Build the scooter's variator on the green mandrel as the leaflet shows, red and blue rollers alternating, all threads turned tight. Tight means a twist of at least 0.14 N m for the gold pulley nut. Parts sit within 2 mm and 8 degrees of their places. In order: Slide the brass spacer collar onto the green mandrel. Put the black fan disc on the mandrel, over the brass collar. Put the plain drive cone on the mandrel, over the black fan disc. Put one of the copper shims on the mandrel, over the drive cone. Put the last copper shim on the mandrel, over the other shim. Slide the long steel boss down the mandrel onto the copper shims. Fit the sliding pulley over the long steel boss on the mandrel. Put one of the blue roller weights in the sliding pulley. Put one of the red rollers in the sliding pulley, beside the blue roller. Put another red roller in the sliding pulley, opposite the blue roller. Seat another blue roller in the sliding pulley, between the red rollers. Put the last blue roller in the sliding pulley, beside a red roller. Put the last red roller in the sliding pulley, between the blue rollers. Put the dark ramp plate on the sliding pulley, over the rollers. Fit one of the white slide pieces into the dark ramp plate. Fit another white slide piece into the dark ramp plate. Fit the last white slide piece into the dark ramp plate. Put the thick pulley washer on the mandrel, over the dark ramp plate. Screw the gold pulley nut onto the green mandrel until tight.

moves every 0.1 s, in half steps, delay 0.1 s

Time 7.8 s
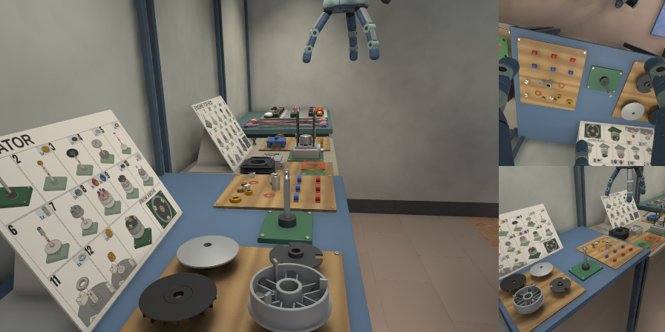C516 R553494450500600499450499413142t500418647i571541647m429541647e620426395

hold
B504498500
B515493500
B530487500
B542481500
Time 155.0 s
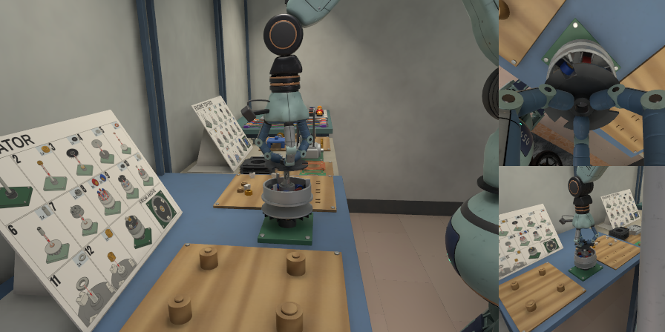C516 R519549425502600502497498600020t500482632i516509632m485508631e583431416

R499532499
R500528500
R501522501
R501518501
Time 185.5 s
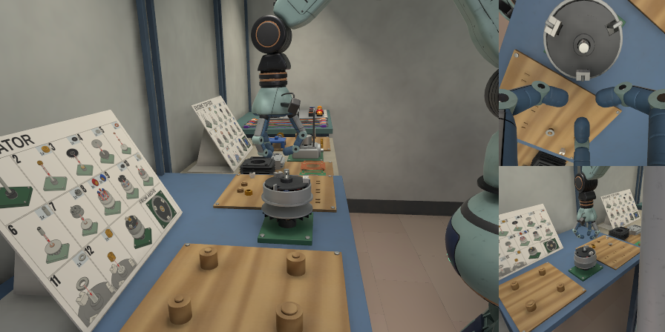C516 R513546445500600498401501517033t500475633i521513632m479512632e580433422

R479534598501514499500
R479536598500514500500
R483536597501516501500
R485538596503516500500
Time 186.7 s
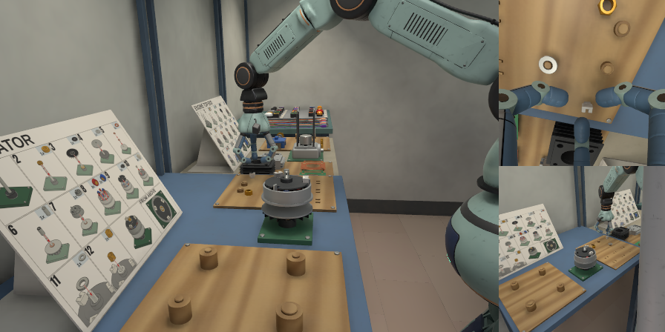C516 R501570509500600498413501549033t500475633i521513632m479512632e560469457

R489544565503512503500
R493542537501510501500
R495526515
R498508504
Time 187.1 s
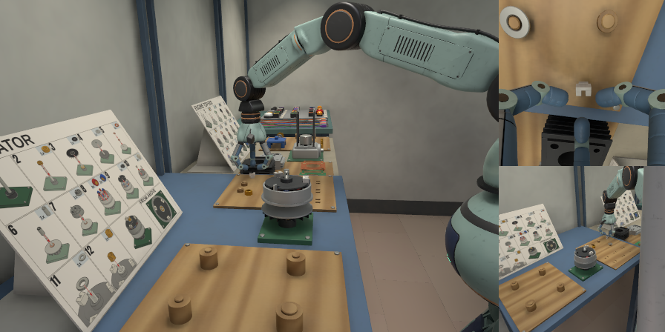C516 R500577516500600499416501554033t500475633i521513632m479512632e559481463

hold
hold
R499510499
R497520497501502499500
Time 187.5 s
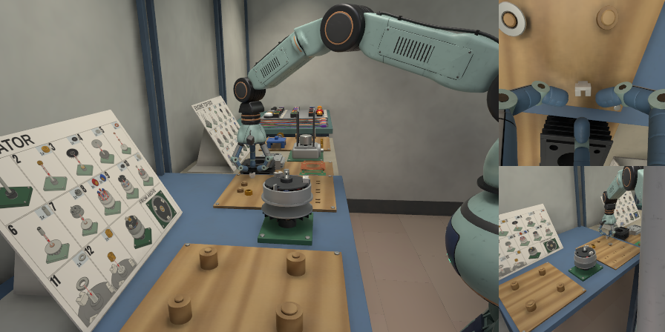C516 R500579516499600499416500554033t500475633i521513632m479512632e558481463

R497524497
R499518499t500506500i495497500m505497500
R501510499t500501500i499499500m501499500
Rt500502499i497498499m503498499
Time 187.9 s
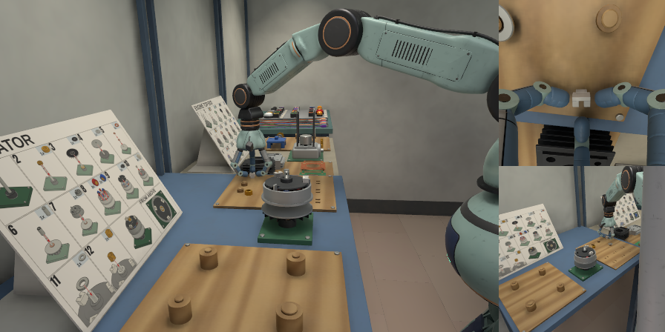C516 R499582516500600500416500554027t500479633i519511632m481511633e558483464

R500500500t500504500i496497500m504498500
Rt500504500
Rt500504501i496498501m504498501
Rt500499500i499500500m502499500
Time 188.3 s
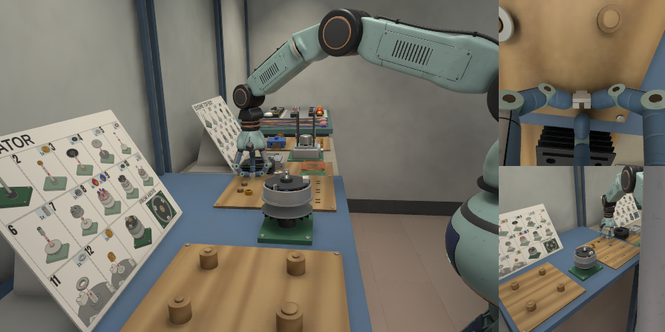C516 R499582516500600500416500554020t500482633i515509633m485509633e558483464

Rt500501499i498498498m502499498
hold
Rt500503498i497497498m502498498
R499498499t500503499
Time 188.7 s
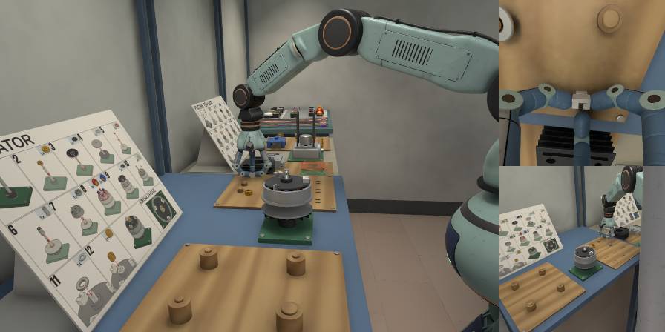C516 R499582516500600500416500554018t500481632i515509632m487508631e558483464

R500482494500494500500
R502464482500486500500m501500500
R506456454500468500500
R509458427500448500500
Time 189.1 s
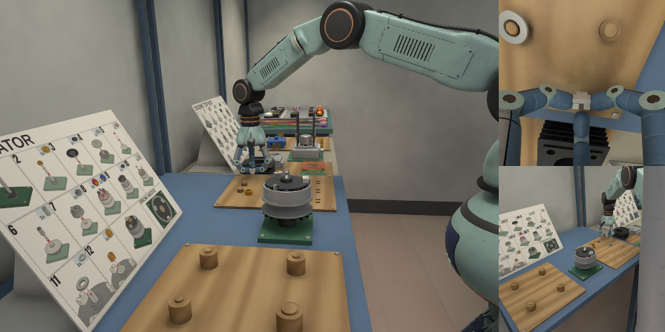C516 R500576511500600500410500543016t500482632i514509632m488507631e559475460

R511460408500436500500
R513462401500430500500
R513464401499428499500
R513462401499428499500
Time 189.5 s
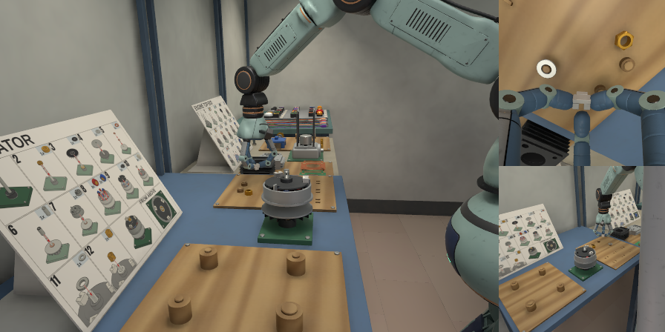C516 R502567490499600500400499493016t500482632i514509632m488507631e562458448

R513462401499430499500
R513464401499430499500
R513464401499430499500
R511462403499430499500
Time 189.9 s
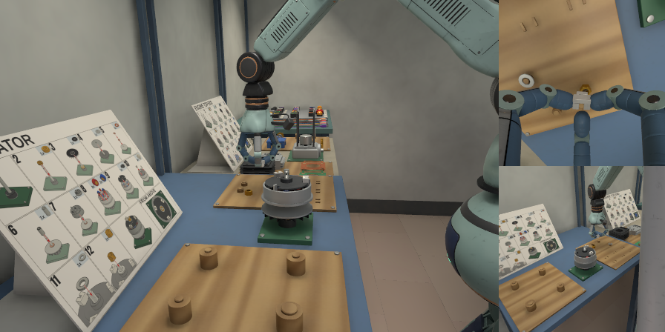C516 R505558466499600500422500437016t500482632i514509632m488507631e567446436

R513462401499428499500
R511462400500428500500i499497499
R511464400500428500500
R513466399499430499500
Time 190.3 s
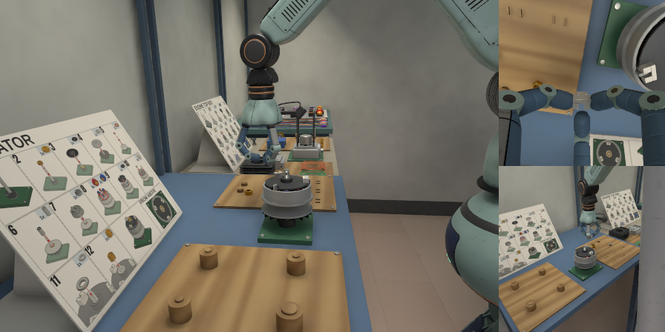C516 R507551446499600501460500408016t500482632i515509632m488507631e574437424

R513470399499430499500
R513478401499430499500
R513496401499428499500
R511514408499432499500
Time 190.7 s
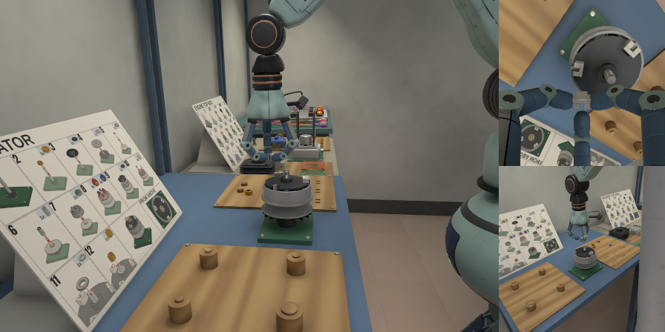C516 R510547424500600500513500401017t500482632i515509632m488507631e579433416

R507532437499450499500
R503540473497470500500
R502530493499486501500
hold
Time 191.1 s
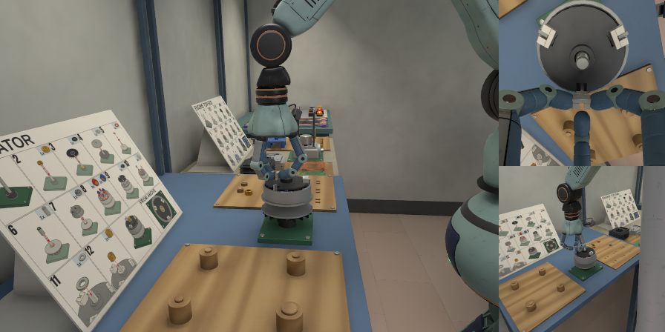C516 R511554416500600500539500408017t500482632i515509632m488507631e576434414

R500500500500500500500
hold
hold
R500502500503502500500
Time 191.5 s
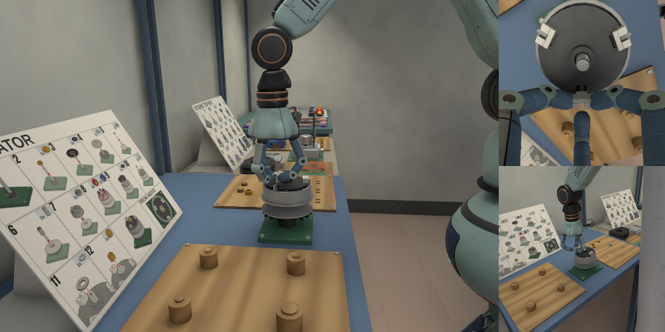C516 R511554416500600500540500408017t500482632i515509632m488507631e576434414

R501504501506502500500
R501508499
R500512500503500500500
hold
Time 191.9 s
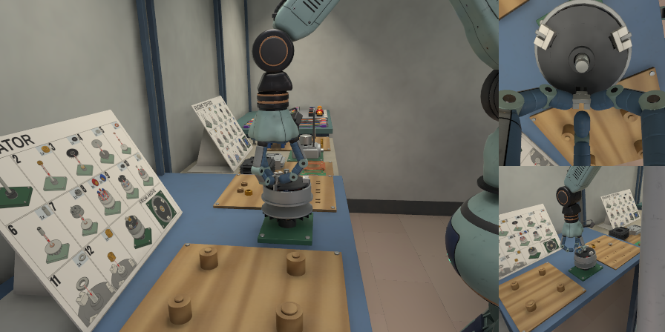C516 R511556416500600503539503408017t500482632i515509632m488507631e575435413

hold
hold
R501506499
R500510500
R500508500t500501500i500499500
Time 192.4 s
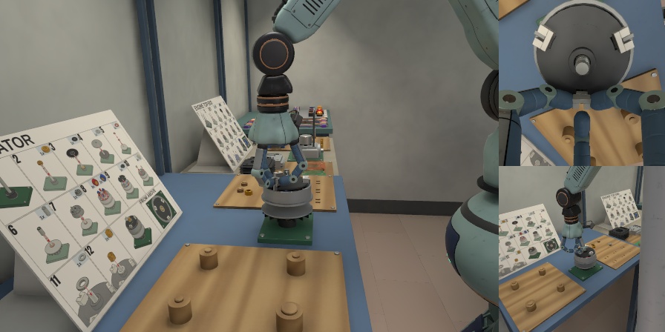C516 R511557416500600503539503408017t500482632i515509632m488507631e575435413

Rt500499500i501501500m499501500
Rt500497500i503502500m497502500
Rt500494500i505502500m495503500
Rt500493500i506503500m493504501
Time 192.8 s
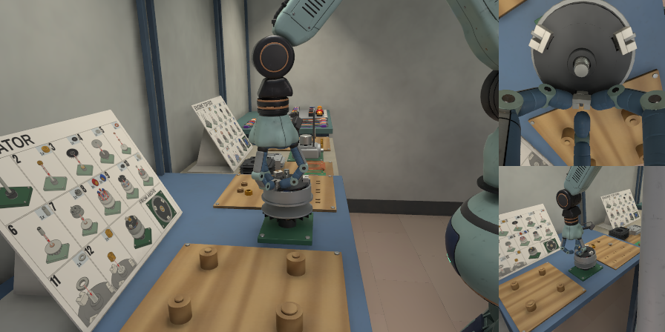C516 R511557416500600503539503408023t500479633i517510632m486509631e574435413

Rt500496500i504502500m494503501
Rt500499500m495502501
Rm497501501
hold
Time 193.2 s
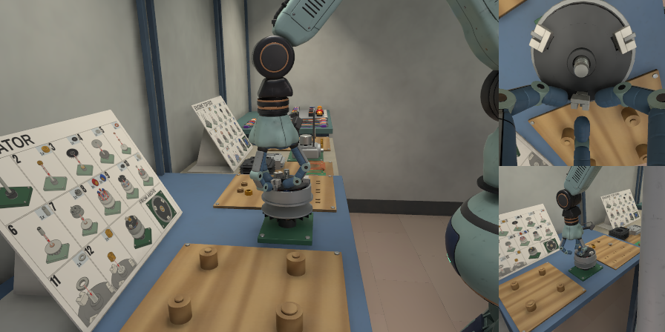C516 R511557416500600503539503408033t500475633i521512632m480512632e574435413

hold
hold
R500498500496502498500
R497498500493504498500t500507500i495497500m505498500
Rt500502500i499499500m501500500
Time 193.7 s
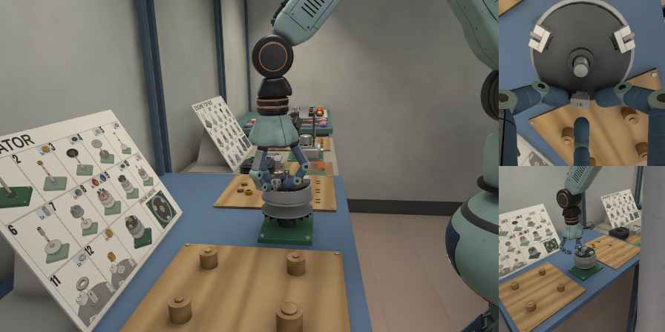C516 R511557416500600501537500407031t500477633i520512632m480511632e574436414

Rt500503499i497498499m503498499
Rt500504500i496498500m504498500
Rt500504500
Rt500503501i496498501m503498501
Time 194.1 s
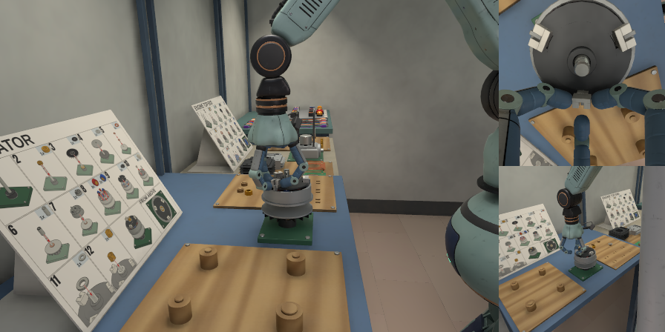C516 R511557416500600500537500407021t500482633i516510633m484509632e574436414

Rt500498500i501500500m504498500
Rt500501499i498498499m501499499
Rt500502498i497498498m501499498
Rt500503498m501499498
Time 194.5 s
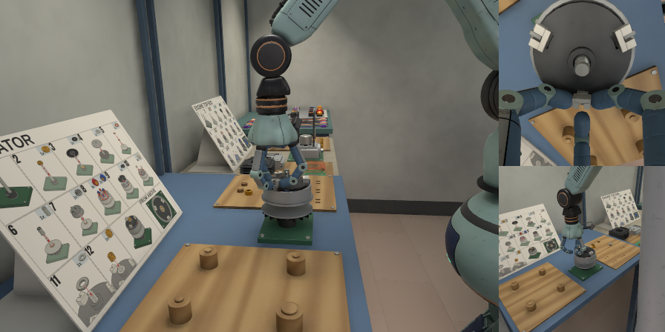C516 R511557416500600500537500407019t500482632i515509632m487508631e574436414

Rt500503499i497498498
R500496500
R500494500m501500500
hold
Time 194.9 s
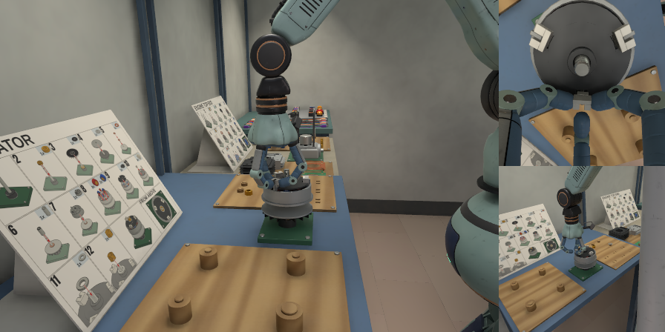C516 R511556416500600500537500407017t500483632i514510632m487507630e575435414

hold
hold
R500500500503494506500
R500502500505488512500
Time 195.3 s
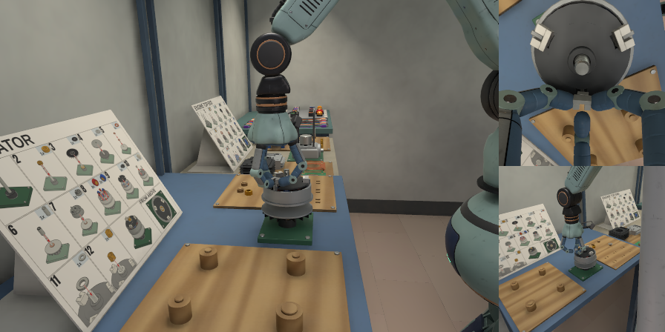C516 R511556416497600501540502408017t500483632i514510632m488507630e575435413

R501504499502490509500i498496498
R501506501t500501499i499497499
R500506503t500501500i500499500
Rt500499500i501501500m499501500
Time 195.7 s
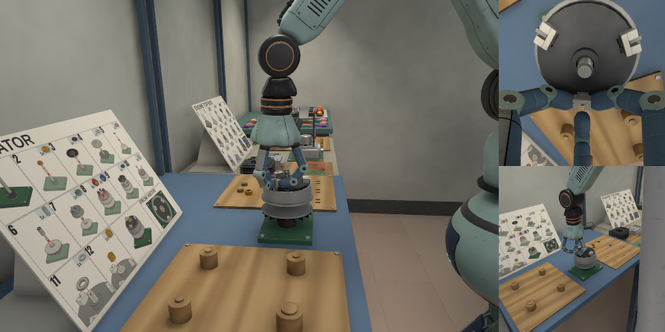C516 R511557416495600502543504410017t500483632i515510632m488507630e576434413

Rt500497500i503502500m497502500
Rt500494500i504503500m495503500
Rt500494500i506503500m493504501
Ri504501500m494503502
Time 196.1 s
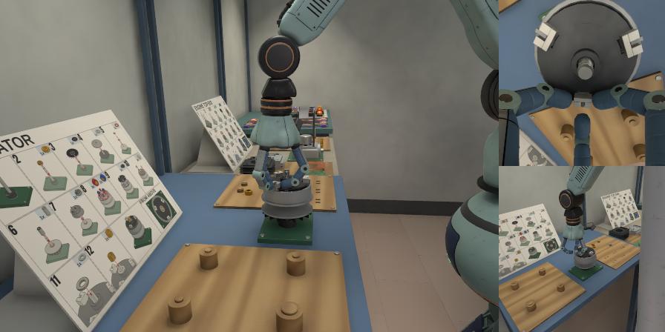C516 R511557416495600502543504410027t500477632i519512632m483510631e576434413

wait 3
Rm499500500
hold
hold
R500484500
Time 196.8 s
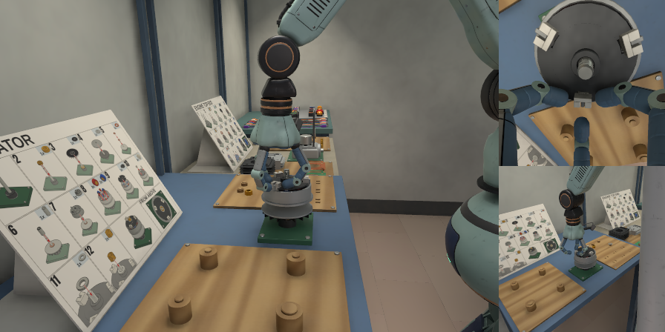C516 R511557416495600502543504410033t500475632i521512632m479512632e576434413

R500466500
R501446510500502500500
R500434527500506500500t500497500i503502500m497502500
R500452559500516500500
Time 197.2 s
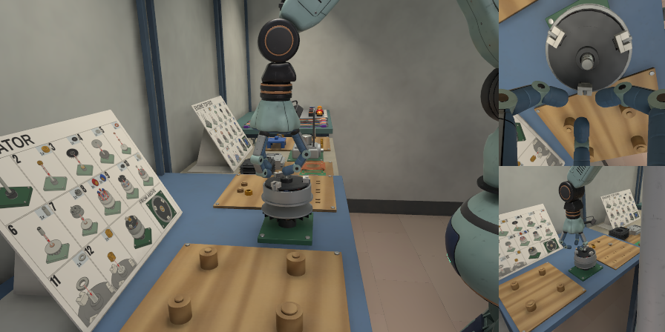C516 R511545420495600502539504408036t500474632i522513632m478513632e583431414

R503482589499524499500
R503502603499526499500
R504510602499526499500
R503522601499526499500
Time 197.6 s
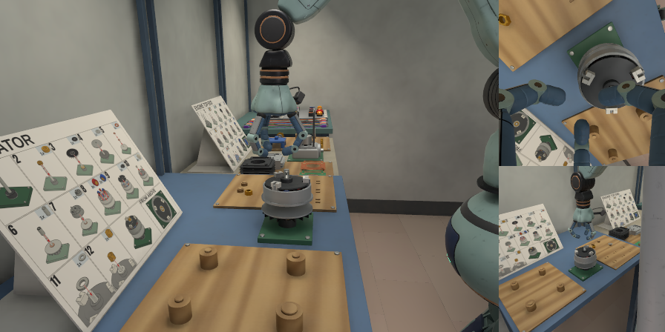C516 R512545439496600501523502403039t500472632i524514633m476514632e582432420

R504534596500526497500
R505542594500526497500
R503548592500526500500
R502550591500526500500
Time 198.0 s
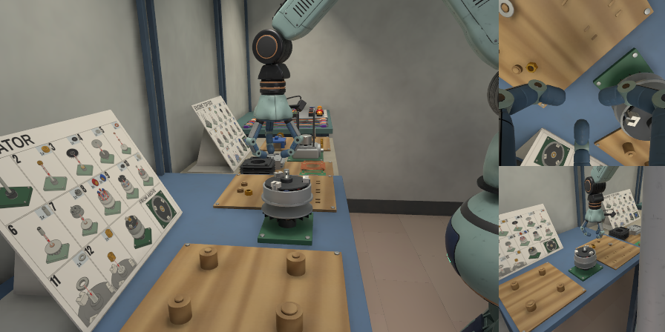C516 R513554460498600500503500400040t500472632i524514633m476514632e576438430

R503550589500526500500
R503550589501526499500
R505550591501528499500
R505550591499528499500
